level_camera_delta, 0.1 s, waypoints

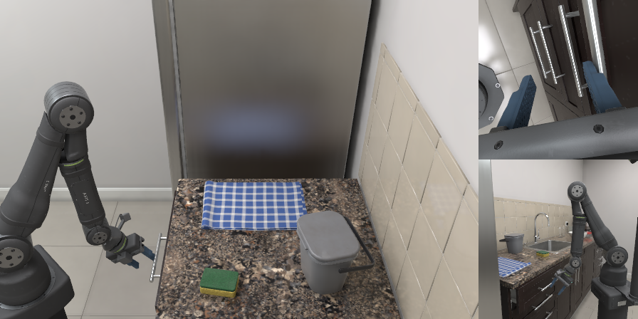R -306 1167 1066, 48 85 23, 87 -49 -1, 59. Camera 1949, 0 58 81, 100 0 0

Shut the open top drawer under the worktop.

R540504499501500488501
